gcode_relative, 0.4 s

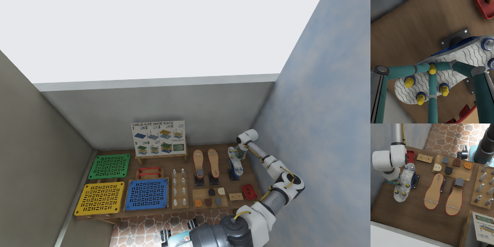R 478 -627 949, 0 0 -100, -35 94 0, 10, tips 0 -12 198, 11 5 199, -9 6 199. Base. Camera 50 -35 2033, 63 -18 -75, -28 -96 -1

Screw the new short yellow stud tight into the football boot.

G91 G1 X-0.6 Y0.2 Z-0.2 A-0.4 B0.0 C-46.9 S0.0
